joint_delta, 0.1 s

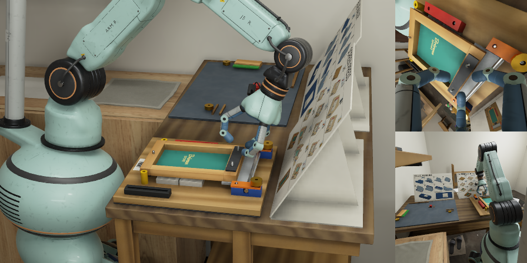R joints 68 33 87 -3 82 -9, 105 -434 79, -35 31 -88, 42 -79 -45, 44, tips 0 -30 133, 26 15 133, -26 15 133. Torso joints 200. Base. Camera -911 -1355 766, 63 65 -42, 71 -70 -3

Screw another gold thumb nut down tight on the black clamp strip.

R502491492504518506500t500500500i500500500m500500500 B500500500
